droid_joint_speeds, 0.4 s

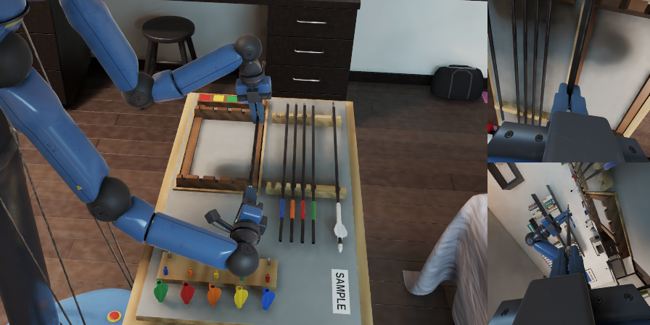R joints 6 23 51 88 -96 0, 548 -43 176, -1 100 0, -28 0 -96, 8. L joints 11 17 100 2 -109 -100, 545 303 174, 15 0 -99, -99 -1 -15, 8. Torso joints 793. Base. Camera 626 -1285 1229, -6 79 -61, 100 9 1

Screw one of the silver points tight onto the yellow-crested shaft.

[0.01, 0.00, -0.01, -0.01, -0.02, 2.09, 1.00, 0.00, 0.00, 0.00, 0.00, 0.00, 0.00, 1.00, 0.000, 0.000, 0.000, 0.000]
